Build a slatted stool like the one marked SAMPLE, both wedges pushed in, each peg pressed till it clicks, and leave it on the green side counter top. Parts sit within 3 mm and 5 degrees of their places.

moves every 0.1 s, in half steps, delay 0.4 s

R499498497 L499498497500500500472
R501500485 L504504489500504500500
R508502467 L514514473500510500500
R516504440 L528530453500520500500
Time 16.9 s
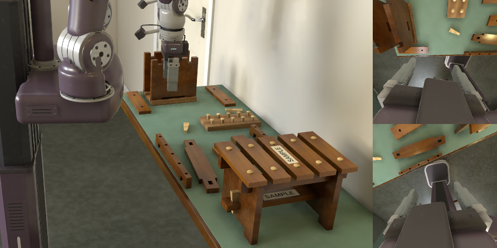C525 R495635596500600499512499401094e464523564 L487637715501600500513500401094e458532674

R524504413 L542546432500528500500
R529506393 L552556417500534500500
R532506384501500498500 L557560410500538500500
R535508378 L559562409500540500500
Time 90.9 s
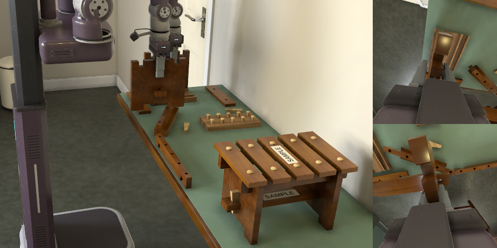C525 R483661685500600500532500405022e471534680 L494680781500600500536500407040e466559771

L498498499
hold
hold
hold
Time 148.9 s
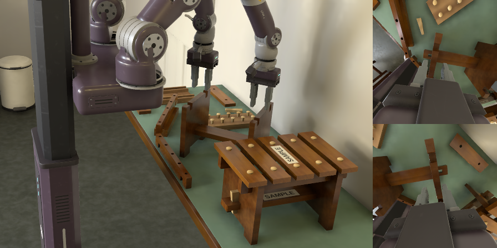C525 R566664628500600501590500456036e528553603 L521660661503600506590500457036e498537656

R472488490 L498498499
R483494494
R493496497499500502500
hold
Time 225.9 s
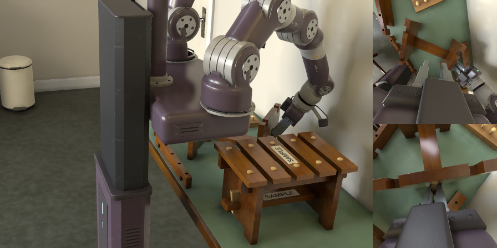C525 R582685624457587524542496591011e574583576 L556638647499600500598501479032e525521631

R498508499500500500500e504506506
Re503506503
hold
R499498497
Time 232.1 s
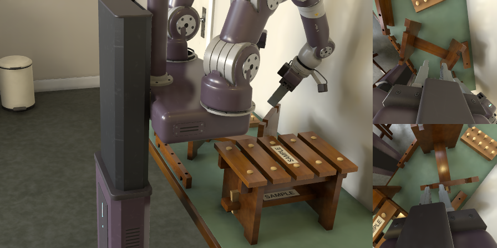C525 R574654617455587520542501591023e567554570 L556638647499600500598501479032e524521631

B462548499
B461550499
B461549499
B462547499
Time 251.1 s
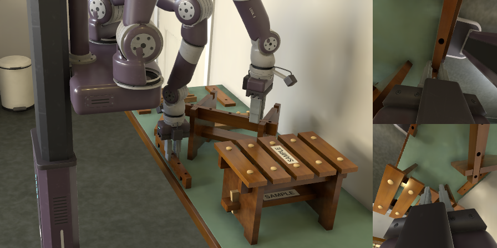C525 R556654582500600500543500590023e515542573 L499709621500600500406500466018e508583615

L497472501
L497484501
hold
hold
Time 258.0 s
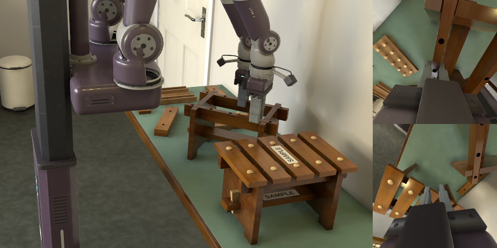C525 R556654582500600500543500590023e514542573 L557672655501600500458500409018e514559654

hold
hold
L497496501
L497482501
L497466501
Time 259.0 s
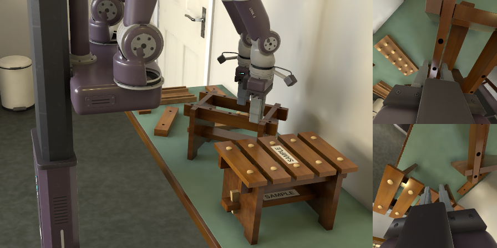C525 R556654582500600500543500590023e514542573 L557668655501600500458500409034e513557654

hold
hold
hold
B501500500
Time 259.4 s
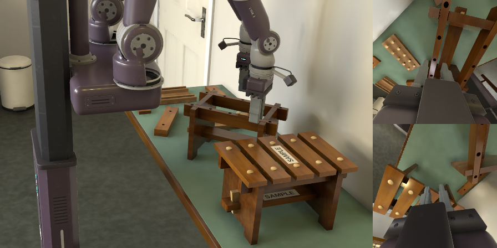C525 R556654582500600500543500590023e514542573 L557657654501600500458500409034e509549653

B508501500
B521503501
B535505502
B545507502
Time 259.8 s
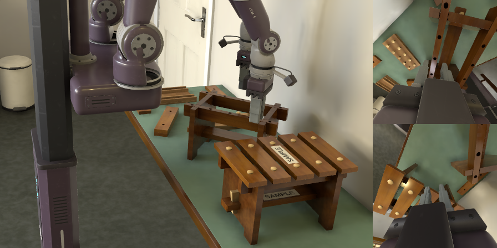C525 R556654582500600500543500590023e514542573 L557656655501600500458500409034e508548653

B549508502
B548507502
B540506502
B527504501
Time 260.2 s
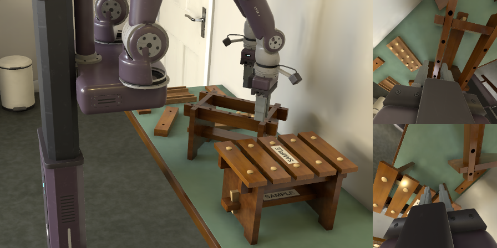C525 R562654585500600500543499590023e522542577 L563655658501600500458501409034e516549657

B512502501
hold
hold
hold
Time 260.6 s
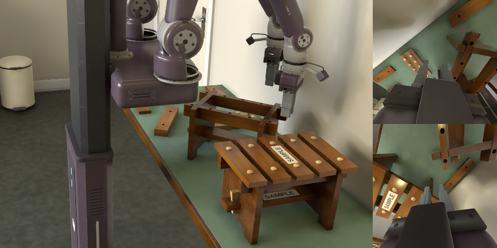C525 R583655597499600500542501591023e540542586 L583656669500600500459500409034e533548667

hold
hold
hold
hold
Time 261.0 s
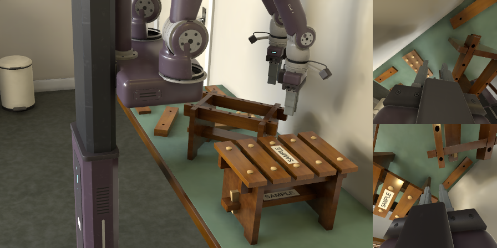C525 R583654597500600500542500591023e542541588 L583655670501600500459500409034e535548668

hold
hold
R508516507500508500540
R520538516500518500540
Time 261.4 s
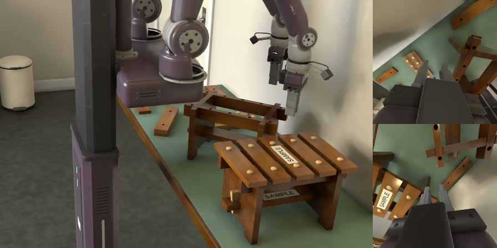C525 R585655598499600500542500591023e542542588 L585656671500600500459500409034e536549669

R531564526500530500538
R541584534501540498500
R547598539501548498500
R549604542501552498500
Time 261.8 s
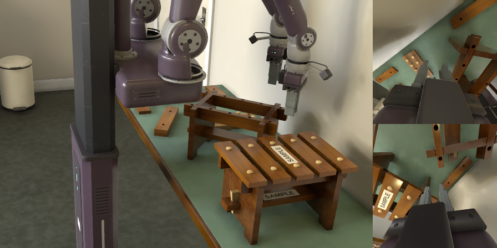C525 R585656598500600500544500590028e544543588 L584656670501600500459500409034e535548669

R550606542501552498500
R550602542501550498500
R544592538501544496500
R535576532500536496500
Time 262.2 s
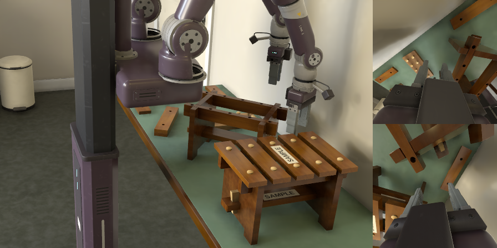C525 R593673605499600500567501574066e556558594 L584656670501600500459500409034e535548669

R526554522501528496500
R516534514501520496500
R508516507
R501504503501502498500
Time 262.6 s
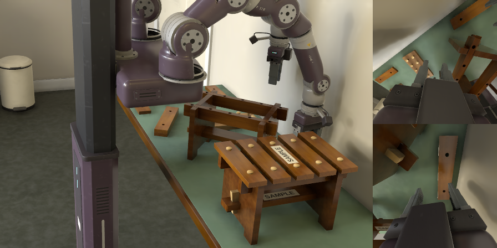C525 R604695613499600500589501545066e566581600 L584656670501600500459500409034e535548668

hold
hold
hold
hold
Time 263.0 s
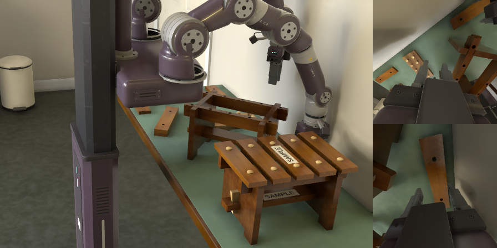C525 R608704616500600500595500531066e568591603 L584656670501600500459500409034e535548669

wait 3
R506508507503500493493
R512520509505498487500
R508528507504498489500
R503530503
R499524502
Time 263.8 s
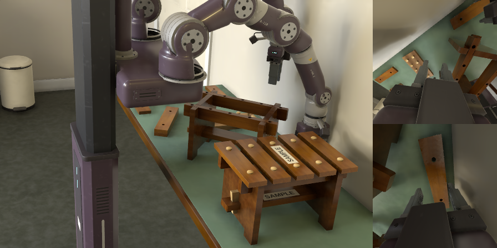C525 R608704616500600500595500532066e568591602 L584656670501600500459500409034e535548669

R500518500
R498512499
R498508499
hold
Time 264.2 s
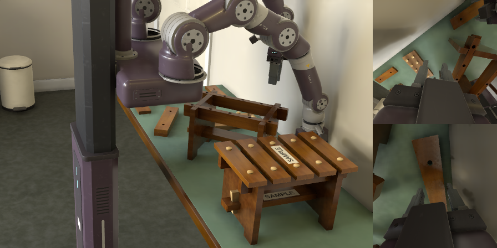C525 R610710618507600502594493532059e568596603 L584656670501600500459500409034e535548669

hold
R498498499500500500460
R498498499500500500460
R497498501500500500460
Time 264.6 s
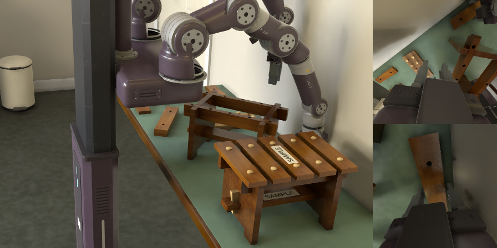C525 R611714618507600502594493532059e568599603 L584656670501600500459500409034e535548669

R497498501500500500490
R498496499500500500490
R498486499500500500490
R498474499
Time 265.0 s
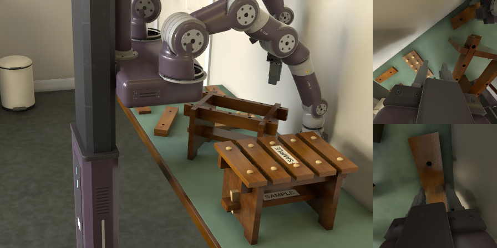C525 R611714618507600502594493532050e568599603 L584656670501600500459500409034e535548669

R496464500
R497460501
R500464500
R498472499
R498484499
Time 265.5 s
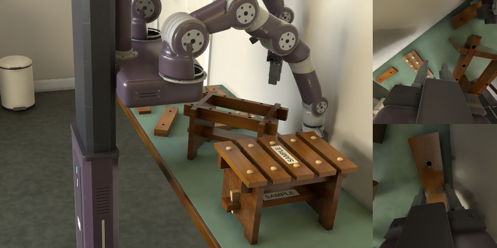C525 R611711618507600503594493532050e568597603 L584656670500600500459500409034e535548669

hold
hold
R493480502500506500500 L485496512
R483458504500512500500 L469496525
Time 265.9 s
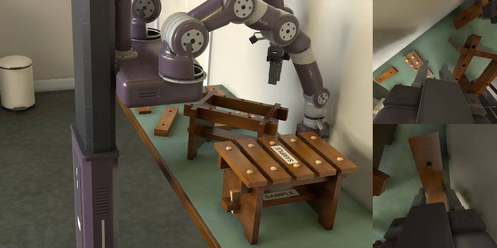C525 R611704618507600503594493532050e567590603 L584656670501600500459500409034e535548669

R476432508499518502500 L450494541500500500500
R469412508500524504500 L435492555
R465396508500528504500 L422492565
R460390511500532504500 L416492571
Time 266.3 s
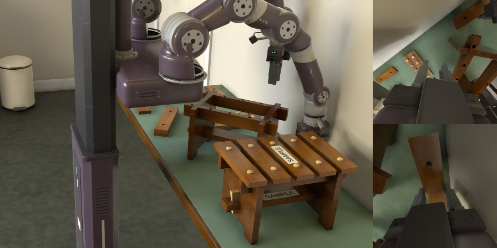C525 R610703618506600502595493531050e567588603 L583656671500600500459500409034e535548669

R457388512500534504500 L416492571
R450394513500534506500 L421492569
R429418518499534508500 L432492558
R408448523498536510500 L444494547
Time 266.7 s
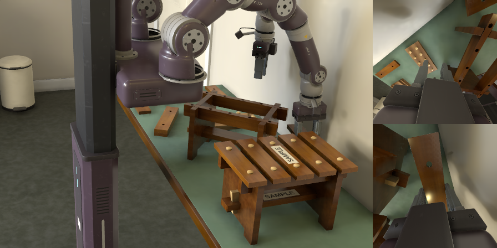C525 R605685620506600502599494514050e562572603 L571655682501600500459500409034e529542676

R396480527499534508500 L460496534
R394504527498532506500e449486517 L472496524e495500509
R405516525499528504500 L485498512
R424518521501522503500
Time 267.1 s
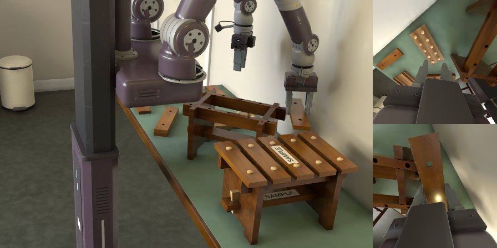C525 R594664623504600501599496489050e551553603 L555653697501600500459500409034e520536685

R446516514502516501500
R463512508503510499500
R480504503
R492500499500502500500
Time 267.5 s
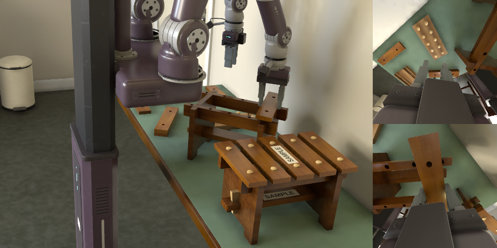C525 R573663629501600499594499466050e540548606 L549653703501600500459500409034e517535688

R498498499
hold
hold
hold
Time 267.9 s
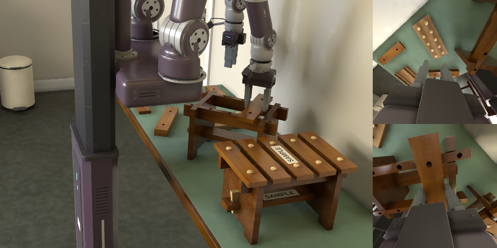C525 R564666632501600500591499458050e536549608 L549653703500600500459500409034e517535688

R499498497
R500498496 L497498497
hold
L499498497
hold
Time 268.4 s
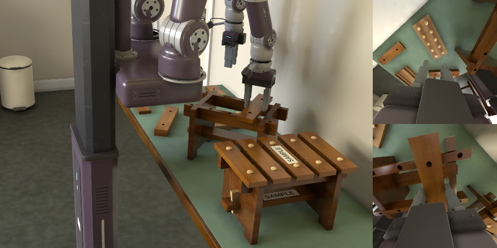C525 R564666632501600500591499458050e536549608 L549653703500600500459500409034e517535688

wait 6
R499496504499500502500
R498496506
R499500504
R497506501
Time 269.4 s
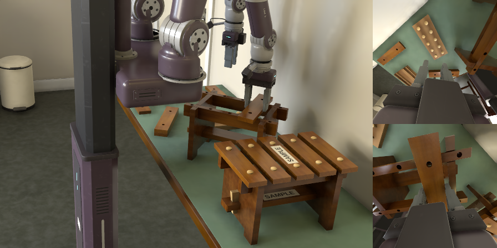C525 R564666632501600500591499458050e536549608 L549653703500600500459500409034e517535688

hold
R497500497500500500510
R499500497500500500507
hold
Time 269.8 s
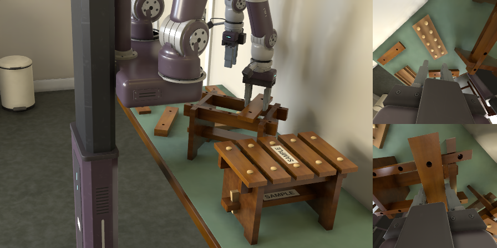C525 R565666633500600499591500458050e537549609 L549653703500600500459500409034e517535688

hold
R498496499
R496482499
R497468497
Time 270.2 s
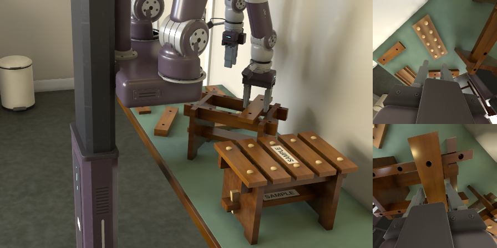C525 R565667633500600499590499457057e537549609 L549653703500600500459500409034e517535688

R499464497
R500466500
R498480499
hold
hold
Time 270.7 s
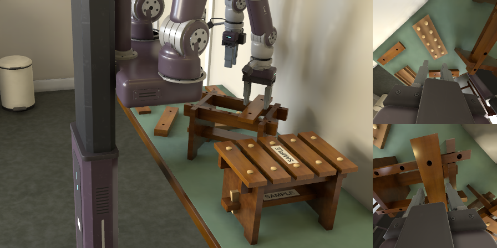C525 R564663633500600499591499457057e535547608 L549653703500600500459500409034e517535688

L499510515500506500532
L501524532499512502500
L502542556497520501500
L504556576498528499500
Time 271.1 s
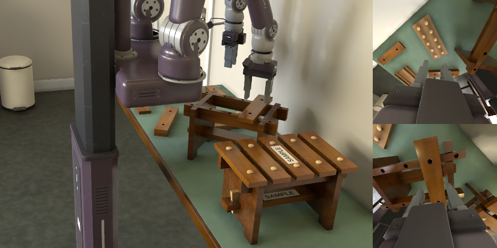C525 R564659633500600499590499457057e534544607 L549653703500600500459500409034e517535688

R498498499 L504566591501532498500
L502572597503534499500
L502572597503534499500
L504572598503534499500
